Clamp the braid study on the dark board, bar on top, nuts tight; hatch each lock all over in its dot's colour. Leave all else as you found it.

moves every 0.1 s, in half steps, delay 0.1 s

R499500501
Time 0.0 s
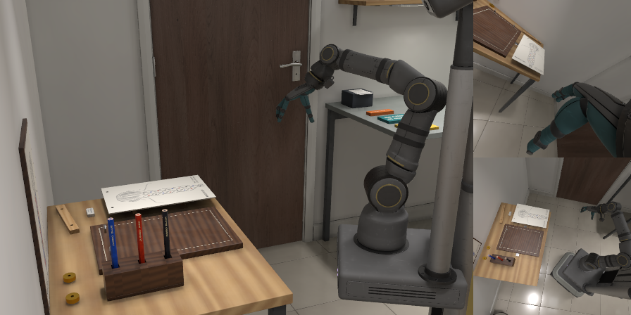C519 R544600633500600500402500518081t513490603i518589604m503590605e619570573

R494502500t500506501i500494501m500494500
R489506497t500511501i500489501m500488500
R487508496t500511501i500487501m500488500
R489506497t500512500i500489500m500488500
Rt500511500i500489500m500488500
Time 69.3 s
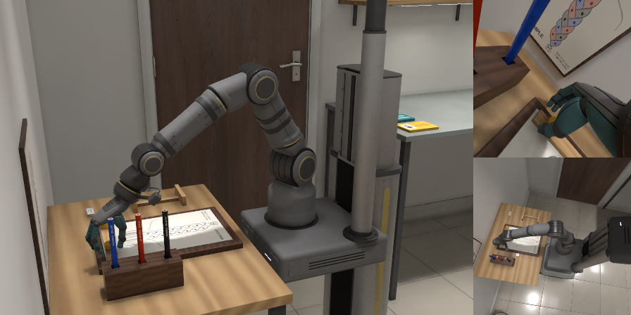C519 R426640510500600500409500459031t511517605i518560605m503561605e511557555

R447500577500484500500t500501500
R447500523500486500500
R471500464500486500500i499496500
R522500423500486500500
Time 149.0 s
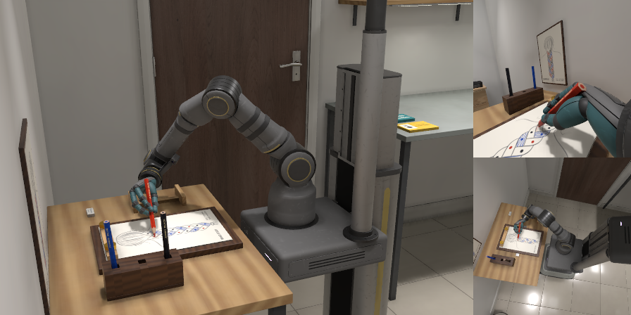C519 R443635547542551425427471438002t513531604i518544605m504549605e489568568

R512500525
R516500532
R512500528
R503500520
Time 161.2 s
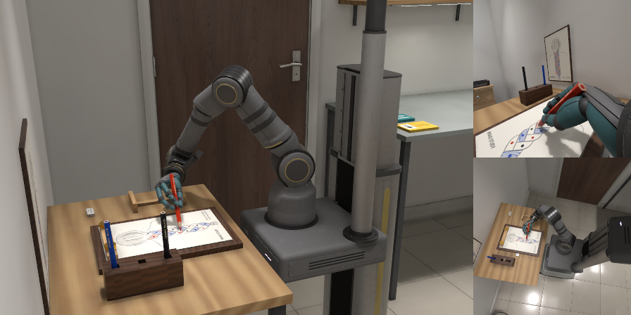C519 R459635555543552426427471438002t512531604i518543605m503549605e496562573

R488502483
R497500506
R509502523
R517500537
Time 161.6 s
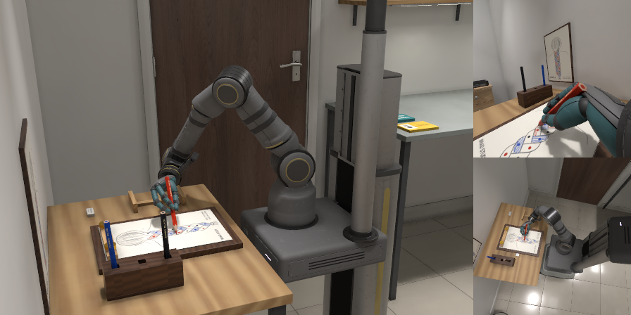C519 R457635551543551426427472438002t513531604i518543605m503549605e496562572

R519500541
R512500534
R502500518
R490500496
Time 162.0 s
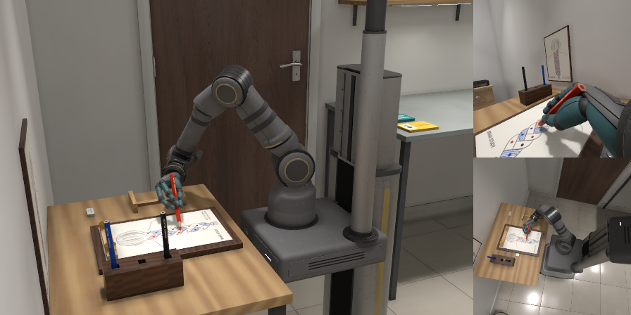C519 R460635557542551425427471438002t512531604i518543605m503549606e496562574

R484500476
R480500461
R478500456
R483500466
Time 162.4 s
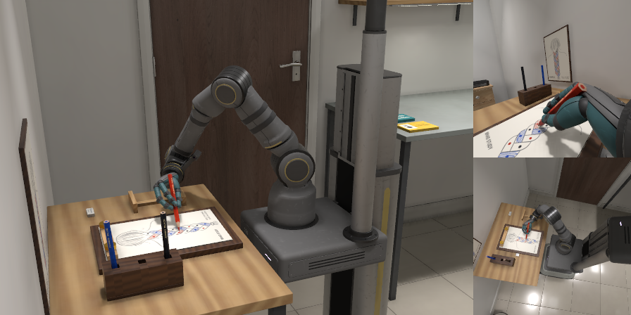C519 R458635555543551426427472438002t512531604i518543605m503549605e496563574

R488502483
R500502506
R512502525e496502501
R519500541
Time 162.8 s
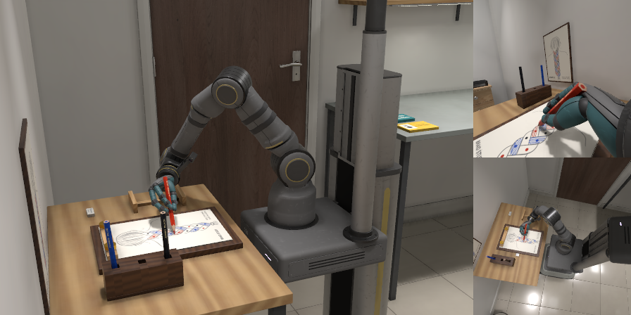C519 R456635551543552426427472438002t513531604i518543605m503549605e496563573

R520500545
R513500535t499507497m501494497
R503500520
R491500494
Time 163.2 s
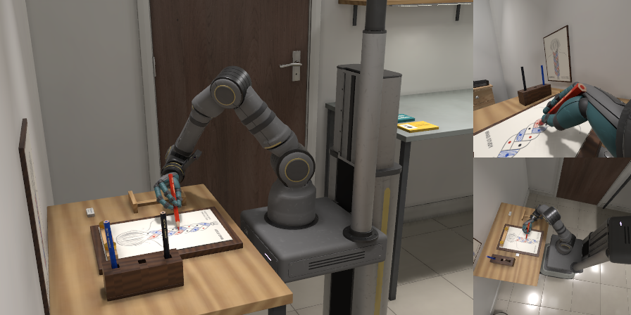C519 R459635557542552426427471438002t512532604i518544605m503549606e495563574

R483500475
R478500459
R477500455
R481496462
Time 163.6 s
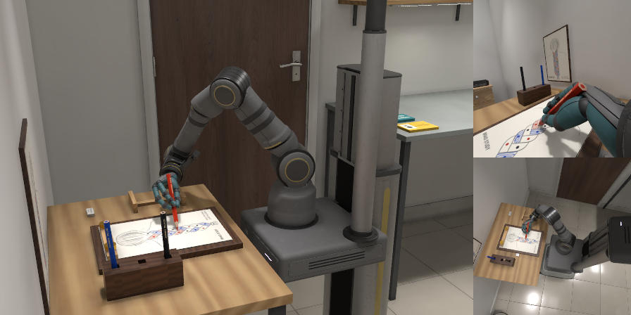C519 R457635555543552426427471438002t513531604i518543605m504549605e495563573

R491490477
R527484515
R564484552
R577492564
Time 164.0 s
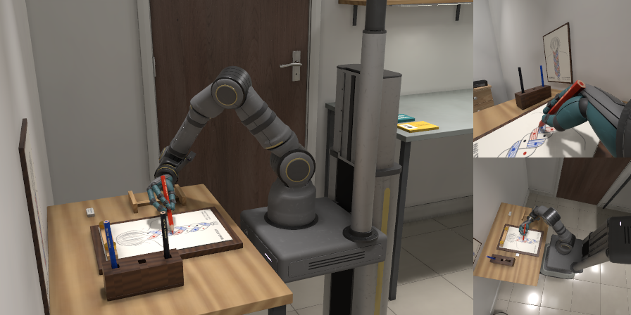C519 R455634550543552426427472438002t512531604i518543605m504549605e496562572

R567502554
R540506533
hold
hold
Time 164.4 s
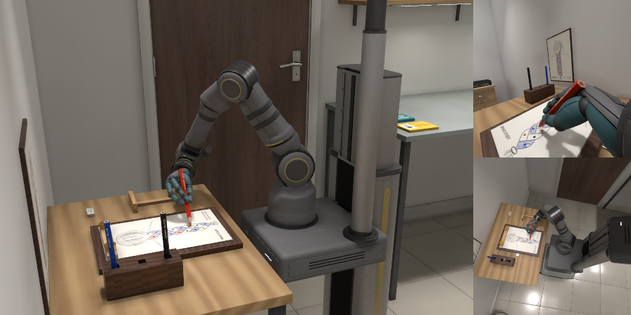C519 R466633559542552426427471438002t512531604i518543605m504549605e500560575

R501500501
hold
Rt500508498m500493497
R501502501
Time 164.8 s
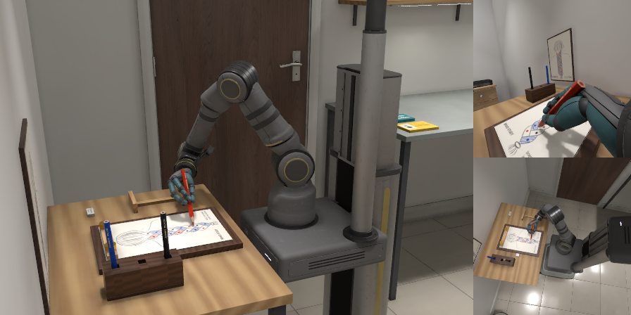C519 R467633560543552426427472438002t512531604i518543605m504549605e500560576

R503508506
R504510507
hold
R493504507
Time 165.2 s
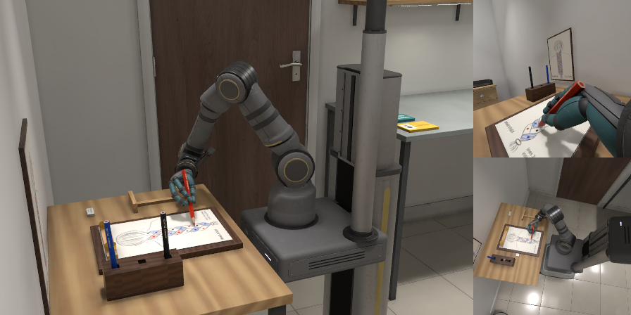C519 R468634561543552426427471438002t513532604i518543605m503549605e499560576

R476502513
R468502516
R466500515
R480500506
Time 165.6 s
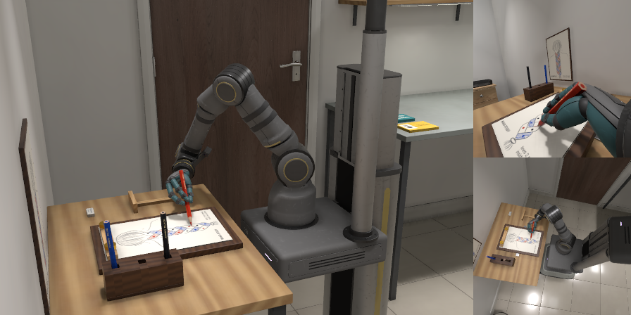C519 R464635563543551426427471438002t514532604i518544605m503549605e497562576

R501500496
R522500488t498505498m500495498
R534500483
R531500483t498506498
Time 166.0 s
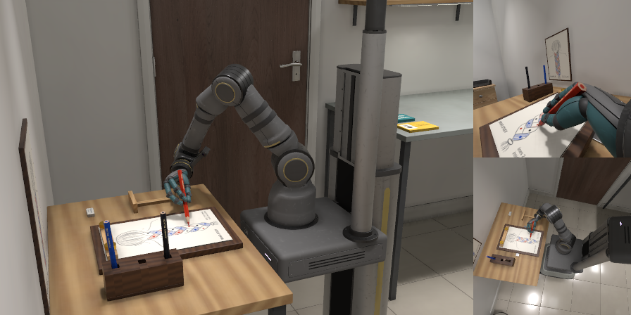C519 R464635563543552426427471438002t514531604i518544605m503549605e496562577

R520500486
R500502494
R482502504
R468502513t499507497m501494497e476518496
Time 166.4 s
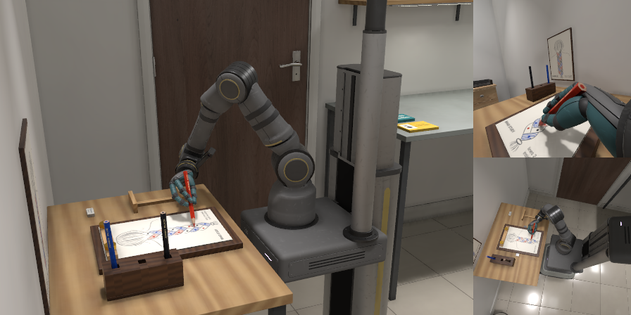C519 R468635560543552426427471438002t513531604i518543605m503549605e499560576

R459500519t499508497i500498499
R463500517
R473500510
R492500500
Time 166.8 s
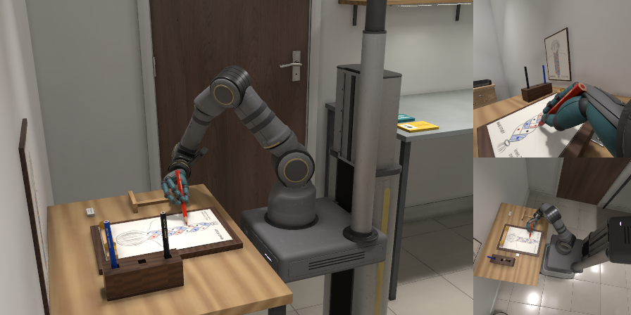C519 R462635563543552426427472438002t513531604i518543605m503549605e495563576

R513500490
R530500484
R542500480
R537500480
